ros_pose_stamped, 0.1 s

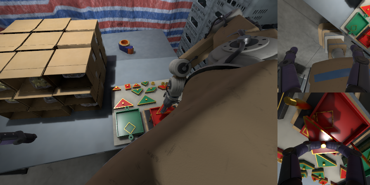R 135 -381 102, 1 0 -100, 2 100 0, 8, tips 0 -13 129, 0 11 130. L 254 128 481, 0 0 -100, 0 -100 0, 126, tips 0 75 146, 0 -74 147. Base. Head -48 56. Camera 62 -55 708, 37 -41 -83, -74 -67 0
right_pose: {position: {x: 0.1350, y: -0.3806, z: 0.1016}, orientation: {x: 0.009, y: 1.000, z: -0.001, w: 0.004}}
right_gripper: {position: 0.0076}
right_thumb: {thumb_x: 0.0000, thumb_y: -0.0131, thumb_z: 0.1291}
right_index: {index_x: 0.0000, index_y: 0.0111, index_z: 0.1301}
left_pose: {position: {x: 0.2539, y: 0.1279, z: 0.4805}, orientation: {x: -1.000, y: 0.000, z: 0.001, w: 0.000}}
left_gripper: {position: 0.1261}
left_thumb: {thumb_x: 0.0000, thumb_y: 0.0746, thumb_z: 0.1460}
left_index: {index_x: 0.0000, index_y: -0.0740, index_z: 0.1466}
base: {forward: 0.0000, left: 0.0000, turn_left: 0.000}
head: {pan: -0.839, tilt: 0.977}

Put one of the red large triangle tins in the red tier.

right_pose: {position: {x: 0.1012, y: -0.3386, z: 0.1001}, orientation: {x: 0.009, y: 1.000, z: 0.001, w: 0.003}}
right_gripper: {position: 0.0000}
right_thumb: {thumb_x: 0.0000, thumb_y: -0.0073, thumb_z: 0.1260}
right_index: {index_x: 0.0000, index_y: 0.0020, index_z: 0.1249}
left_pose: {position: {x: 0.2539, y: 0.1278, z: 0.4806}, orientation: {x: -1.000, y: 0.000, z: 0.001, w: 0.000}}
base: {forward: -0.0001, left: 0.0000, turn_left: 0.000}
